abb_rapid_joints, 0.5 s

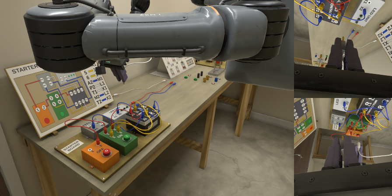R joints 105 41 -94 95 -65 29 49, 530 -102 1156, 0 54 -84, -97 -21 -14, 10. L joints 89 45 -83 112 -67 13 71, 456 77 1080, -1 -51 -86, 100 0 -1, 11. Torso joints 614. Base. Camera 33 709 1353, 40 -81 -43, -89 -45 0
T_ROB_R: MoveAbsJ [105.3,41.5,-94.0,95.5,-65.3,29.3,49.3], vmax, fine, tool0;
T_ROB_R: g_MoveTo 10.5;
T_ROB_L: MoveAbsJ [89.2,45.0,-83.1,112.0,-67.3,13.5,70.8], vmax, fine, tool0;
T_ROB_L: g_MoveTo 10.6;
Set_torso [613.9];
Set_base [0.0,0.0,0.0];

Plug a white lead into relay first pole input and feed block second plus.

T_ROB_R: MoveAbsJ [103.0,39.2,-93.8,93.0,-67.7,26.8,61.7], vmax, fine, tool0;
T_ROB_R: g_MoveTo 0.3;
T_ROB_L: MoveAbsJ [89.4,53.8,-82.4,112.7,-70.1,17.3,63.4], vmax, fine, tool0;
T_ROB_L: g_MoveTo 0.0;
